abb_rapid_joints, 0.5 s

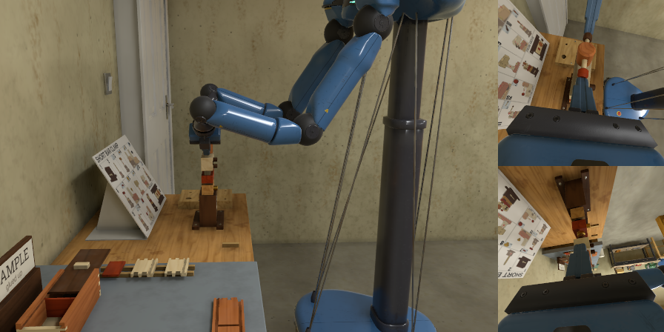R joints -7 27 85 43 -101 -70, 581 2 259, 0 68 -73, -100 0 0, 0. L joints 11 27 82 51 -110 97, 582 143 260, 1 -75 -67, -100 0 -1, 0. Torso joints 725. Base. Camera 499 1584 540, -4 -97 -23, -100 4 0
T_ROB_R: MoveAbsJ [-7.5,26.7,84.8,43.3,-100.7,-70.0], vmax, fine, tool0;
T_ROB_R: g_MoveTo 0.0;
T_ROB_L: MoveAbsJ [10.6,26.8,82.1,51.4,-109.9,97.3], vmax, fine, tool0;
T_ROB_L: g_MoveTo 0.0;
Set_torso [724.7];
Set_base [0.0,0.0,0.0];

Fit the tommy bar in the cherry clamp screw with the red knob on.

T_ROB_R: MoveAbsJ [-8.5,26.9,84.5,43.0,-100.1,-69.3], vmax, fine, tool0;
T_ROB_L: MoveAbsJ [9.7,26.5,82.4,51.4,-109.2,98.0], vmax, fine, tool0;
Set_base [-0.1,-0.1,0.0];
